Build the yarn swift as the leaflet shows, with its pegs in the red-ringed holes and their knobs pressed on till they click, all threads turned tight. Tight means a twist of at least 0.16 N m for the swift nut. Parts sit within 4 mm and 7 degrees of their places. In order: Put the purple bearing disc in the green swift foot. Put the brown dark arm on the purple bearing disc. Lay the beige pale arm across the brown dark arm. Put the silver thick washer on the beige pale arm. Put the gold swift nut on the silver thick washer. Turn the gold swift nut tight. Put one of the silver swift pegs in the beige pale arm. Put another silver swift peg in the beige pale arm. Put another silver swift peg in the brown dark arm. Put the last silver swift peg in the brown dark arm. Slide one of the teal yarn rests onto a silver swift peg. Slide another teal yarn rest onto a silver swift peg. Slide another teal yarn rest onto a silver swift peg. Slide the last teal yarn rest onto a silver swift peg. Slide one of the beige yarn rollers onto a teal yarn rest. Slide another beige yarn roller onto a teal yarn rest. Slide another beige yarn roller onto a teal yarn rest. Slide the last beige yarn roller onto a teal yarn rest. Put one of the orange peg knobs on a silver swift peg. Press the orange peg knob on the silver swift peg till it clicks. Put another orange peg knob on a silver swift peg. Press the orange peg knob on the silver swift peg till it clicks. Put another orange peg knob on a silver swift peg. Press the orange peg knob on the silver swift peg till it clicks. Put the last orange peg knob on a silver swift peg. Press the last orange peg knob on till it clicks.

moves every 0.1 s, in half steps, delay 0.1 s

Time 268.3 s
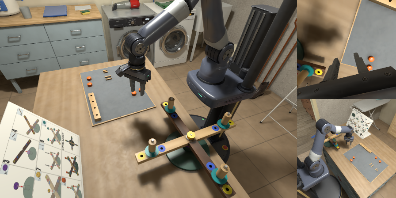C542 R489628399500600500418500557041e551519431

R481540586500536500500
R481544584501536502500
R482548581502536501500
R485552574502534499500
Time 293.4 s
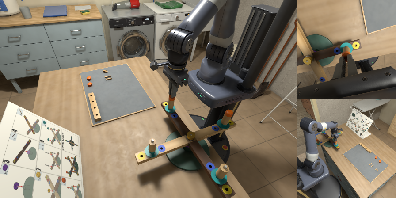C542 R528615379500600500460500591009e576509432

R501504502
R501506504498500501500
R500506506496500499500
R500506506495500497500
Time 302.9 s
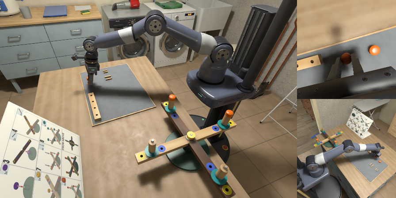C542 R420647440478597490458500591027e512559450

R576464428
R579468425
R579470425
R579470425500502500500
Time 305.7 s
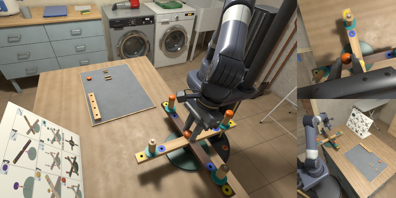C542 R543611321478597490459500591027e579521404

R577482426499502498500
R573486431
R566490437498500501500
R549496452
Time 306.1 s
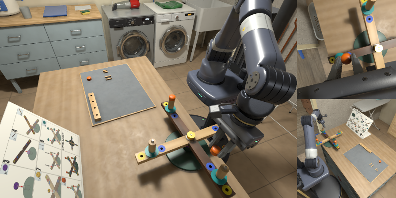C542 R558609308478597490460500592027e584527394

R534500470
R517502485
hold
hold
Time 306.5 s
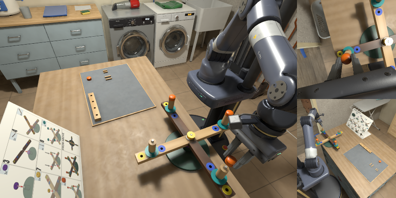C542 R562609303478597490460501592027e586530391

R499500504
hold
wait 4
R499498504
hold
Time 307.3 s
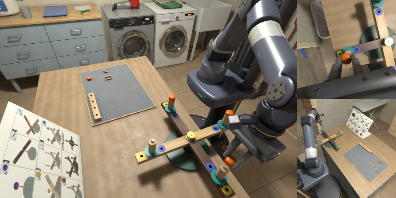C542 R562609303478597490460501591027e586529391

hold
hold
R499510502
R499524502
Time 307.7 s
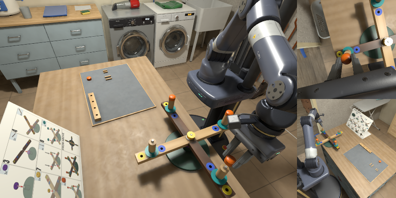C542 R562610304478597490460501591027e586529391

R499528502
R501526502
R501520504
R501514504
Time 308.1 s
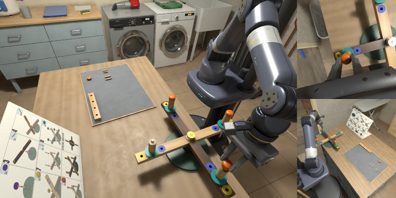C542 R562616304478597490460500592027e586531389

R501510502
R501510502
R501506502
hold
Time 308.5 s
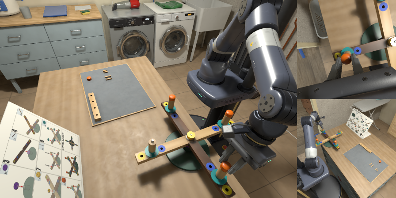C542 R562619304478597490460501591027e586531389

hold
R499500502500500500510
R499500502500500500508
hold
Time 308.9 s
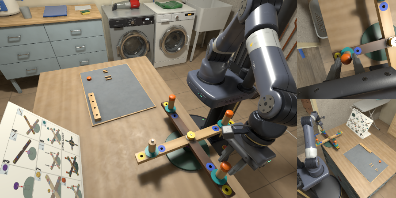C542 R562619304478597490460501591035e586532389

hold
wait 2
R501492502505500488500
R501484504510500475500
R501480502513500470500
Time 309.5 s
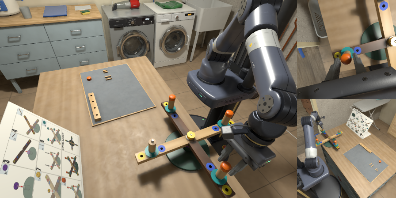C542 R562617304487599494460501592035e583533388

R501482502511498472500
R501490502506498484500
hold
hold
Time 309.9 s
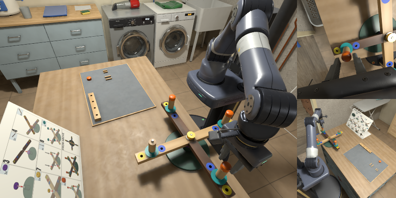C542 R562615304500600499459501591035e580536385

R501498502500502500475
hold
hold
hold
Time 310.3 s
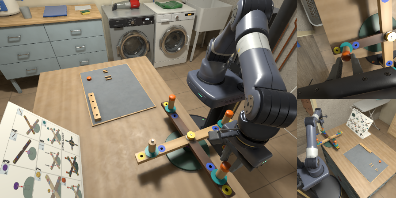C542 R562615304500600499460501592016e580536385

hold
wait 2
R499500502
R499504502
R501506502502500499500
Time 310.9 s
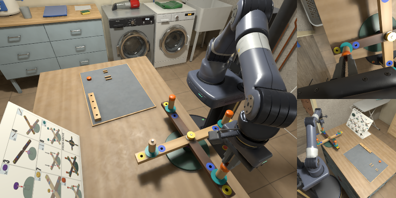C542 R562615304500600499460501592009e580537385

R502506499504500501500
R503508497505500503500
R504508499505500503500
R502508499505500503500
